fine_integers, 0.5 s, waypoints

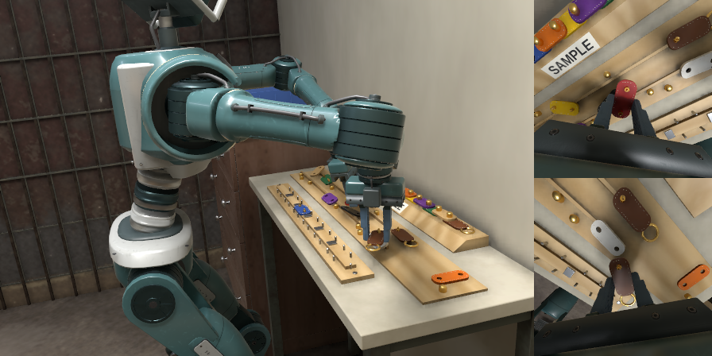R 387 -199 861, 1 0 -100, 81 -58 1, 31. L 433 11 864, 21 -1 -98, -69 -71 -14, 31. Base. Camera -9 -1038 1283, 20 94 -29, 97 -23 -9
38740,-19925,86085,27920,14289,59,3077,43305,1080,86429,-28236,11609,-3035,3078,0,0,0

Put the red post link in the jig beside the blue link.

33972,-17631,85966,24469,19611,21,0,35826,13321,86392,-24762,18740,-1028,0,-10,-15,-1
